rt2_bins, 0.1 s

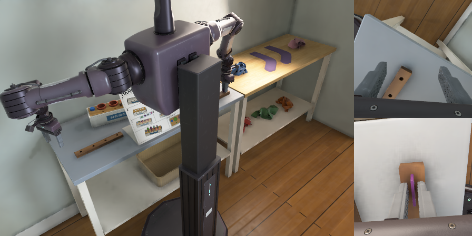R 229 -688 40, 0 0 -100, -98 17 0, 13. L 463 367 157, 0 0 -100, 96 28 0, 75. Base. Camera -640 667 985, 56 -58 -59, -73 -68 -4

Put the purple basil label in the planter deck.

0 128 128 128 128 128 128 255 128 128 128 128 128 128 82 128 128 128
